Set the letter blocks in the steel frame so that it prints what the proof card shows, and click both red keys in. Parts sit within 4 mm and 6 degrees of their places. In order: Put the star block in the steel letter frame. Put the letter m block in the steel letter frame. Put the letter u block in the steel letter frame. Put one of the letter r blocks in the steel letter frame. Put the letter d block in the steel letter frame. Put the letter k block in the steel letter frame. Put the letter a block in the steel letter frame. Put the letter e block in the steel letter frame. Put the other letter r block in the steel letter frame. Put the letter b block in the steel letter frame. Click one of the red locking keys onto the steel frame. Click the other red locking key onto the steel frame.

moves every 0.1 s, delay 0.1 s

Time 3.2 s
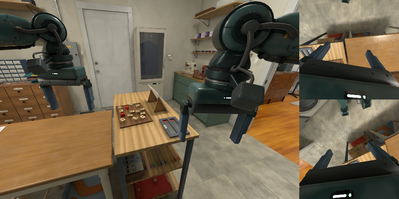C524 R532550300499600500400499506110e602508275 L436545330500600501400500506110e390503272 E502524

B502496502
B503495502
B503495502
B503494503
B503493504
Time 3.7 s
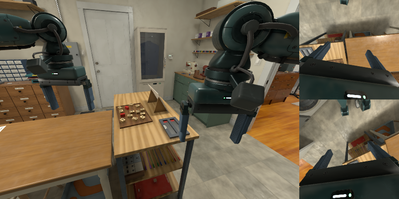C524 R532550300499600500400499506110e602508275 L436545330500600501400500506110e390503272 E502524

B503492504
B503492504
B503492505
B504491505
B505491505
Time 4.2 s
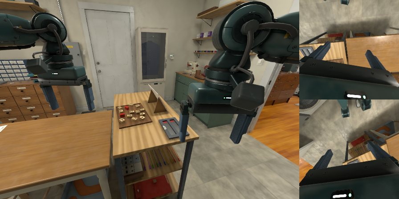C524 R532550300499600500400499506110e601508274 L436545330500600501400500506110e389503272 E502524

B505490505
B504490505
B504490505
B504490505
B505490506
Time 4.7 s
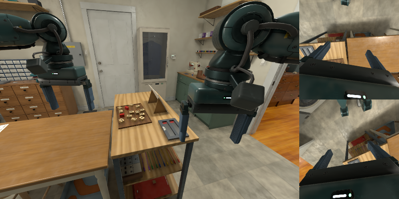C524 R532550300499600500400499506110e601508275 L436545330500600501400500506110e390503272 E502524

B505490506
B505490505
B504490505
B504490505
B504491505
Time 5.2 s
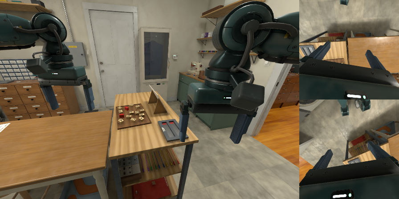C524 R532550300499600500400499506110e601508274 L436545330500600501400500506110e390503272 E502524

B504491505
B504492504
B503492504
B503493504
B503494503
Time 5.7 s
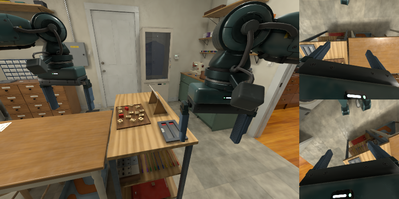C524 R532550300499600500400499506110e601508274 L436545330500600501400500506110e390503272 E502524

B503495503
B502495502
B501496502
B501497502
B501498502
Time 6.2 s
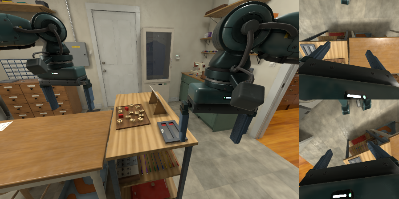C524 R532550300499600500400499506110e601508274 L436545330500600501400500506110e389503272 E502524

hold
hold
hold
hold
hold
hold
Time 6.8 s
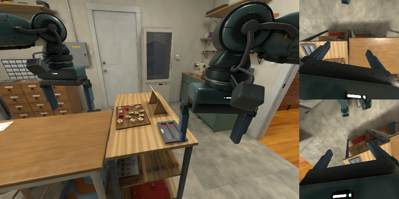C524 R532550300499600500400499506110e601508274 L436545330500600501400500506110e390503272 E502524

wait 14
B501499500
B508495500
B520489500
B533482501
B544477501
B551472501
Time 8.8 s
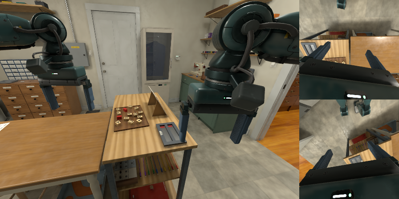C524 R532550300500600501400500506110e602508275 L436545330500600501400500506110e390503273 E502524

B555470500
B556469501
B553471501
B547474501
B538479500
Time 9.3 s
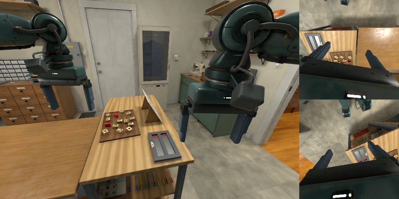C524 R532550300499600500400499506110e603508277 L436545330500600501400500506110e391503275 E502524

B527485500
B515492500
B504497501
B500499501
B500497502
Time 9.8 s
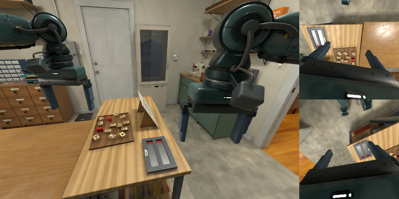C524 R532550300499600500400499506110e601508274 L436545330500600500400500506110e389503272 E502524

B502495503
B502492505
B503490506
B503488507
B504487508
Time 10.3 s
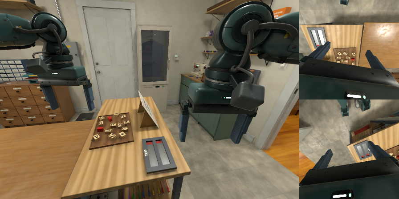C524 R532550300499600500400499506110e601508275 L436545330500600501400500506110e390503272 E502524

B505486509
B505484510
B505482512
B505480513
B506478514
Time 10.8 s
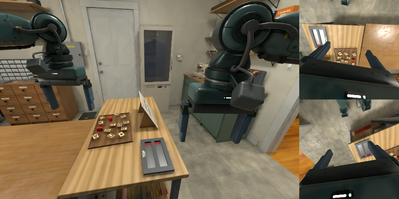C524 R532550300499600500400499506110e602508275 L436545330500600501400500506110e390503272 E502524

B507477514
B508475515
B508474516
B508472518
B508471519
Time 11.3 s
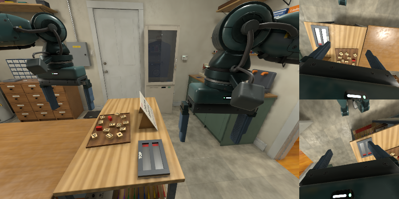C524 R532550300499600500400499506110e601508274 L436545330500600501400500506110e390503272 E502524

B509470519
B509469520
B510467521
B510465521
B510464522
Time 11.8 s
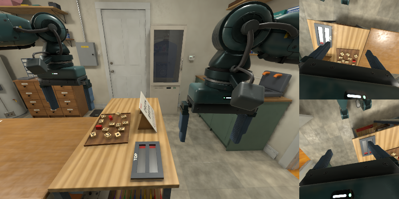C524 R532550300499600500400499506110e603508276 L436545330500600501400500506110e391503272 E502524

B510464523
B511464524
B511462524
B512461524
B512460525
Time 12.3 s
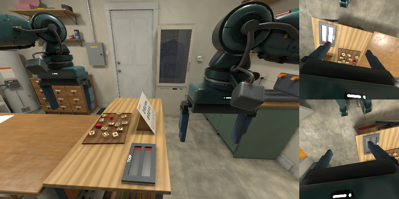C524 R532550300500600500400499506110e602508274 L436545330500600501400500506110e390503272 E502524

B512460525
B512459526
B512459526
B512459526
B513458527
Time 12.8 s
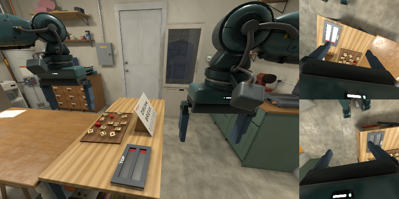C524 R532550300499600500400499506110e601508275 L436545330500600501400500506110e389503272 E502524

B513458527
B513457527
B512458526
B512458527
B512458527
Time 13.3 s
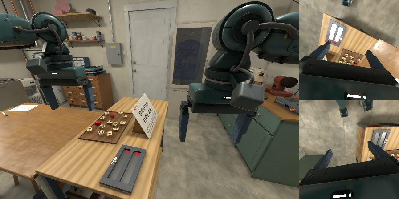C524 R532550300499600500400499506110e603508276 L436545330500600501400500506110e391503271 E502524

B513458526
B513458526
B512459526
B512459526
B512460525
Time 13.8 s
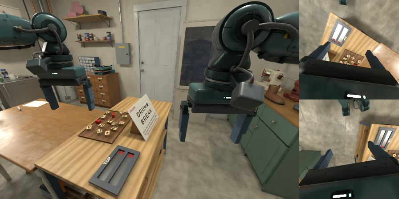C524 R532550300499600500400499506110e601508274 L436545330500600501400500506110e389503272 E502524

B512460525
B512461525
B511462524
B511463524
B511464523
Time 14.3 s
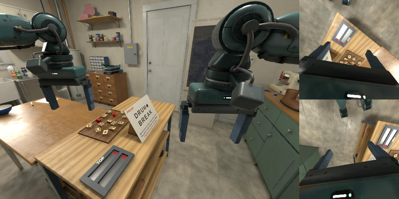C524 R532550300499600500400499506110e601508274 L436545330500600501400500506110e389503272 E502524

B511464523
B510465521
B509467521
B509468520
B509469519
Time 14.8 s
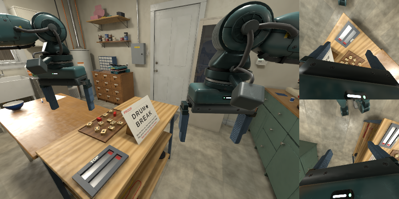C524 R532550300499600500400499506110e601508274 L436545330500600501400500506110e389503272 E502524

B509470518
B508472518
B508474517
B507475516
B507476515
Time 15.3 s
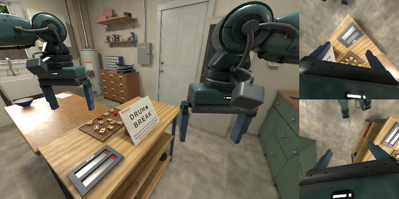C524 R532550300499600500400499506110e601508275 L436545330500600501400500506110e389503272 E502524

B506478514
B506480513
B505482512
B505483511
B504485509
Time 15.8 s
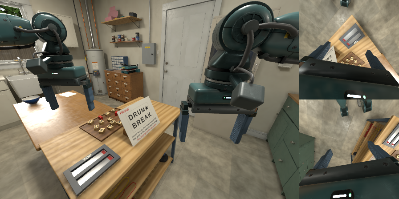C524 R532550300499600500400499506110e601508274 L436545330500600501400500506110e390503272 E502524

B504486508
B503488507
B503490506
B502492505
B502494504
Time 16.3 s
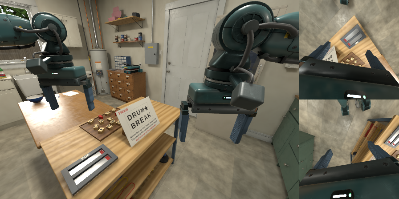C524 R532550300499600500400499506110e601508274 L436545330500600501400500506110e389503272 E502524

B501496503
hold
hold
hold
B500499501
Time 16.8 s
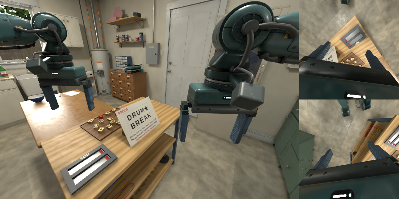C524 R532550300499600500400499506110e601508274 L436545330500600501400500506110e390503272 E502524

B500498504
B501496509
B501493513
B502490518
B502488523
